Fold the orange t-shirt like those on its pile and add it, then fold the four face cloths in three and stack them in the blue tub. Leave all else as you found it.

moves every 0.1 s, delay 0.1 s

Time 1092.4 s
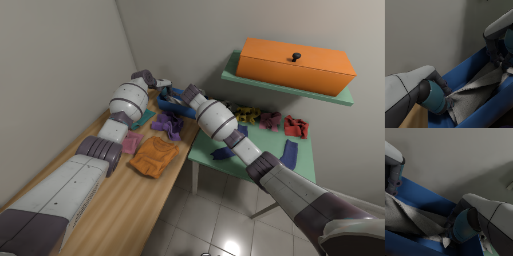C551 R507662429500598518545484588000t517548653i528565655m506568655e567631307 L461662447512599507452512413000t523450653i532435655m505440654e425611310 E493551

hold
hold
hold
Ri500476489
Rt507526489i501485493m500494496
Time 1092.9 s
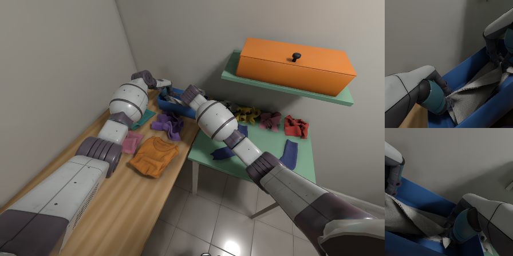C551 R507662429500598518545484588000t517548653i529565655m506568655e567631306 L461662447512599507452512413000t523450653i532435655m505440654e425611310 E493551

Rt505504497i501505499m500505499
Rt504488500i499514500m500513500
Rt504485500i499518500m500513500
Rt504484501i499516500m500511500
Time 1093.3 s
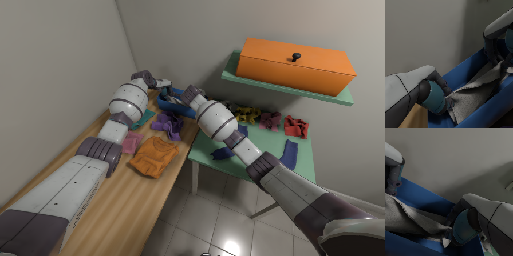C551 R507662429500598518545484588017t521540653i530577654m506579654e567631306 L461662447512599507452512413000t523450653i532435655m505440654e425611310 E493551

Rt501493500i500506500m500507500
Rt500499500
Ri500498500
hold
Ri500499500m500499500
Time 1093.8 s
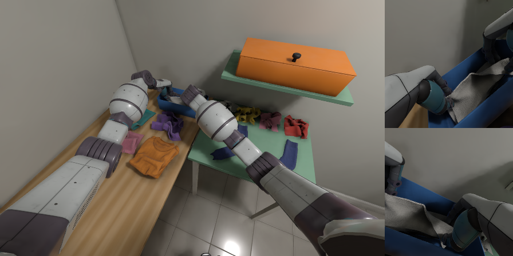C551 R507662429500598518545484588030t522533653i530582654m506585654e567631306 L461662447512599507452512413000t523450653i532435655m505440654e425611310 E493551

Rm500497500
hold
R500497499
R500494498m500499500
R500490497501500500500
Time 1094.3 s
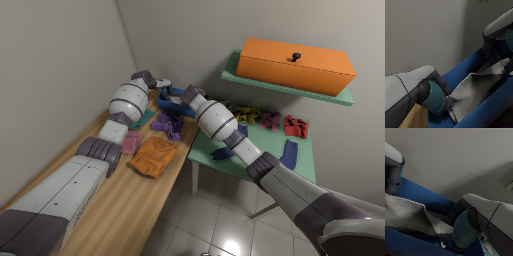C551 R507661429500598518545484588028t522534653i530582654m506582654e568631306 L461662447512599507452512413000t523450653i532435655m505440654e425611310 E493551

R500488498501500499500
R501485498502500499500
R502482498503500498500
R503481498503500498500
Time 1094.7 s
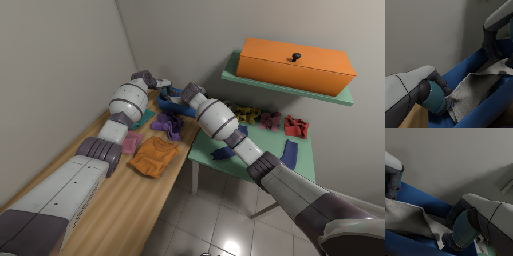C551 R507655428501598520545481587028t522533653i530582654m506582654e569631306 L461662447512599507452512413000t523450653i532435655m505440654e425611310 E493551

R501479498503500498500
R501480497503500498500e506496503
R500481497503500498500
R501484498502500499500
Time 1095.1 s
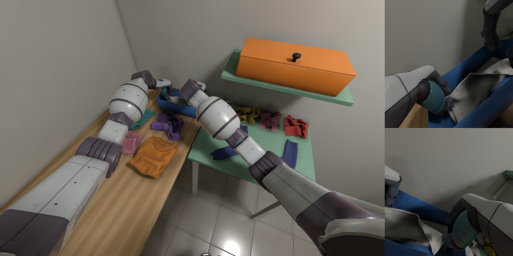C551 R508647427504597525544476586028t522533653i530582654m506582654e571630308 L461662447512599507452512413000t523450653i532435655m505440654e425611310 E493551

R500487498502500499500
R500490498
R499491498501500499500
hold
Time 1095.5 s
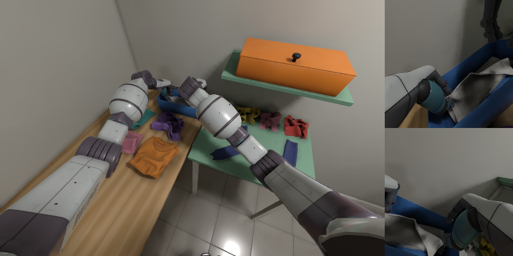C551 R508641427505596528544473586028t522533653i530582654m506582654e571629308 L461662447512599507452512413000t523450653i532435655m505440654e425611310 E493551

R500499500
hold
hold
hold
Lt503469486i497522490m502508495
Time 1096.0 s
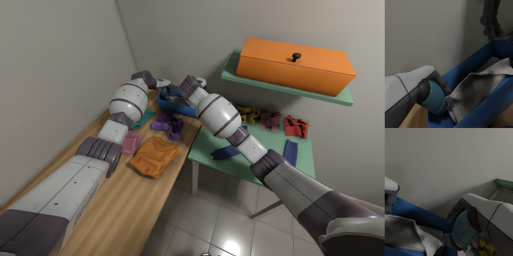C551 R508641427506596528544473586028t522533653i530582654m506582654e571629308 L461662447512599507452512413000t523450653i532435655m505440654e425611310 E493551

Lt501485493i498508495m501497498
Lt499507499i499490499m500486500
Lt499516500i500486499m500480501
Lt499519501i499485499m500486500
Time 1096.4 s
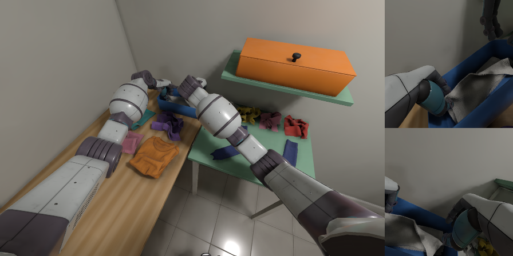C551 R508641427506596528544473586028t522533653i530582654m506582654e571629308 L461662447512599507452512413008t522455652i530427654m506428654e425611310 E493551

Lt500513501i500490500m500486500
Lt500504500i500496500m500490500
Li500500501m500492501
hold
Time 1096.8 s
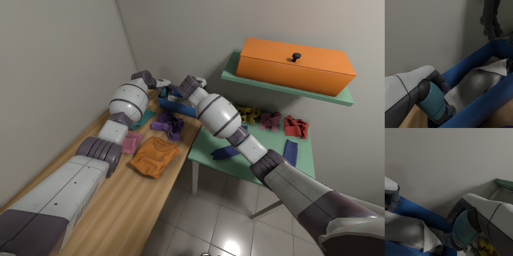C551 R508641427506596528544473586028t522533653i530582654m506582654e571629308 L461662447512599507452512413032t521467653i530417654m506413654e425611310 E493551

Lm500499501
Lm500502501
Lt500495499i500504499m500501499
L500498501t501486497i500510497m500504498
L500494502501500499500t500500501i500499500m500503500
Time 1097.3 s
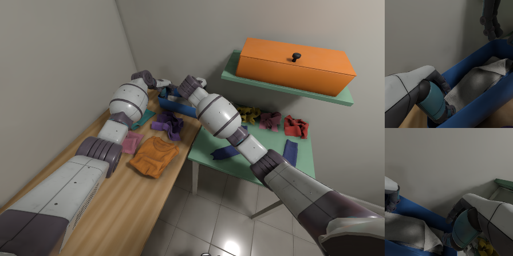C551 R508641427506596528544473586028t522533653i530582654m506582654e571629308 L461662447512599507452512413023t522462652i530422654m506414654e425610310 E493551

L500489503503500498500t500501500i500500501m500501500
L499487503503500498500t500496499i500504499m500503499
L499484503503500498500t500504501i500498500m500502500
L499480503504500498500
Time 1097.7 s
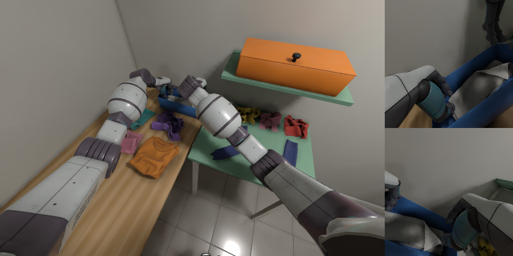C551 R508641427506596528544473586028t522533653i530582654m506582654e571629308 L461657448514598511453517413018t522459652i530425653m506418653e424611310 E493551

L498478501504500497500
L494475499503500497500
L491474497503500497500
L488475496503501497500
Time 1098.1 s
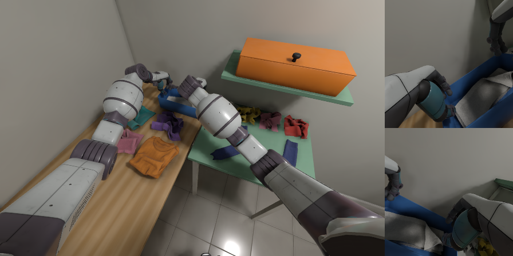C551 R508641427505596528544473586028t522533653i530582654m506582654e571629308 L459646448518597517454523415027t521466653i530419654m506418654e420612308 E493551

L486478496502501497500
L485479497501500497500
L486482497501500497500
L487486497501501497500
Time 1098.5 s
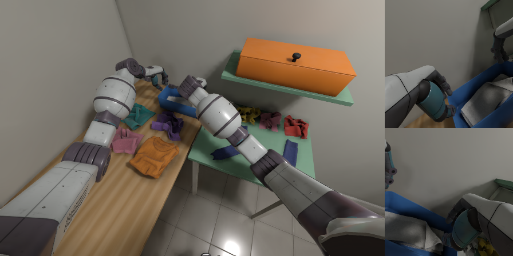C551 R508641427505596528544473586028t522533653i530582654m506582654e571629308 L453637447522596519454527415027t521466653i530419654m506418654e415612306 E493551

L488489497
L490491498501500499500
L492494498501500499500
L496498499500500499500
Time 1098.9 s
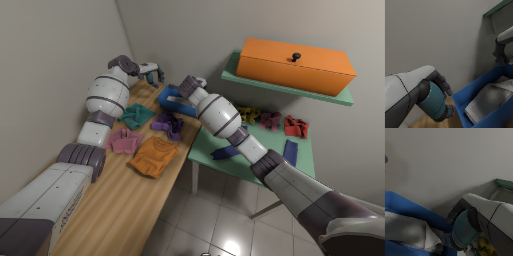C551 R508641427505596528544473586028t522533653i530582654m506582654e571629308 L448633446524595520454530416027t521466653i530419654m506418654e412612305 E493551

hold
hold
R493502502499501500500t500502500i500497500m500497500
R487504505498503501500t500506500i500494500m500494500
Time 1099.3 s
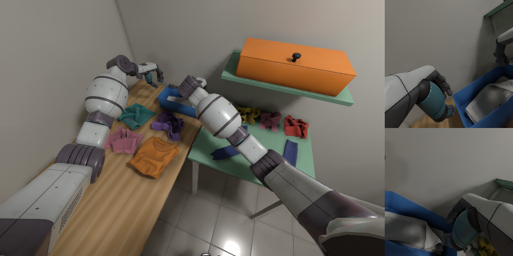C551 R507641427506596527544473586027t522534653i530581654m506581654e570629308 L448633446525595520454530416027t521466653i530419654m506418654e412612305 E493551

R482505506498505501500t500509500i500491500m500491500
R481506507498506501500t500510500i500495500m500495500
R480508507497506501500t500503500i500495500m500495500
R480509508496506501500t500503500i500497500m500497500e472491511
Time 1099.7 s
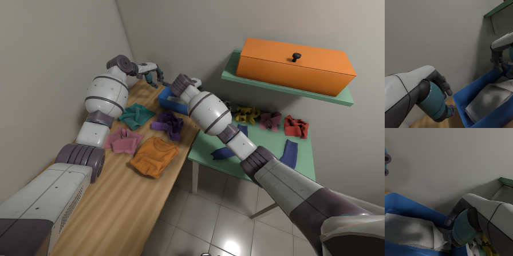C551 R500644429506597523551477583009t522543653i530574655m506574654e559627312 L448633446525595520454530416027t521466653i530419654m506418654e412612305 E493551

R479510508496508501500t500502499i500497499m500499499e470489512
R480513508496509501500t501512496i500492497m500496498
R483517508496508501500t500501500i500499500m500499500
R487519508496506500500t500503499i500498500m500499500
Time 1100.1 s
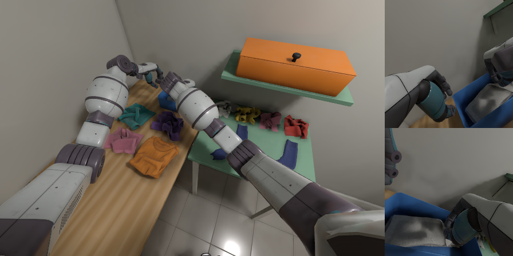C551 R491650433506599516561483577000t522550651i530567653m506570653e546623316 L448633446525595520454530416027t521466653i530419654m506418654e412612305 E493551

R491524507497504499500t501509497i500494498m500497499
R493528506498502498500t499496502i500502501m500501501
R496526505t500498501i500501500m500501500
R499517504500500498500t500496501i500501501m500501501
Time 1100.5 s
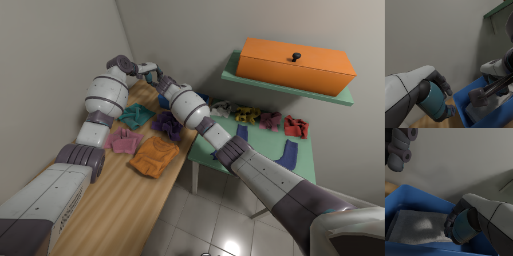C551 R488660435509599512564485576001t522548652i530569654m506570654e538620317 L448633446525595520454530416027t521466653i530419654m506418654e412612305 E493551

R509509500502500498500t500497501i500502501m500501501
R518503497503500497500
R522501496504500497500
R519500497505500496500
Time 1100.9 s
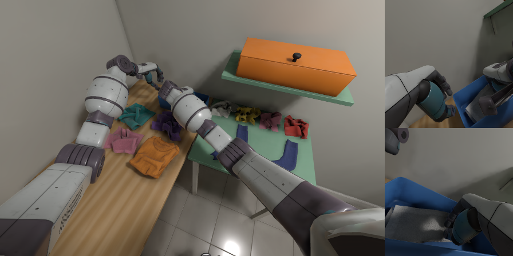C551 R494662435513598515563480575005t521545653i530570655m506571655e543623315 L448633446525595520454530416027t521466653i530419654m506418654e412612305 E493551

R516500499506500495500e517505497
R513498501506500495500
R510497501505500496500
R509497500504500496500
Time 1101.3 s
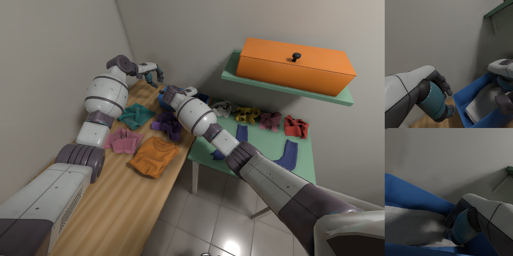C551 R500662435519595524561469573005t521545653i530570655m506571655e549625314 L448633446525595520454530416027t521466653i530419654m506418654e412612305 E493551

R507497500504500496500
R506496501504500497500
R505495501503500498500
R505495501502500498500
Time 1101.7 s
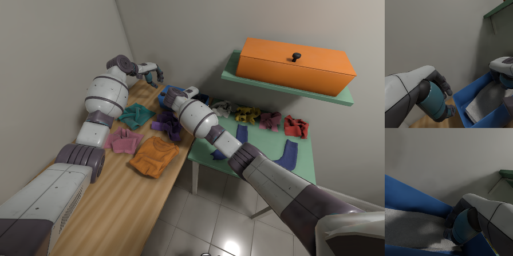C551 R503660436524593529560463571005t521545653i530570655m506571655e551626313 L448633446525595520454530416027t521466653i530419654m506418654e412612305 E493551

R502497500501500498500
hold
L500500500
hold
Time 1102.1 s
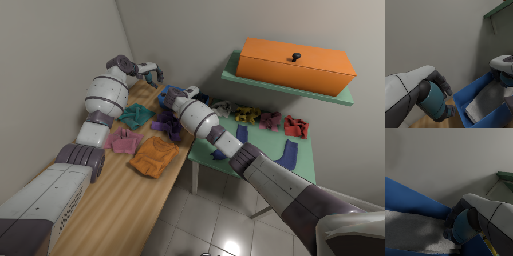C551 R504659436525592530559461571005t521545653i530570655m506571655e552626313 L448633446525595520454530416027t521466653i530419654m506418654e412612305 E493551

R501501500
R502503500499498501500
R502506501497497502500
R503507501496496503500
R502507501496495504500
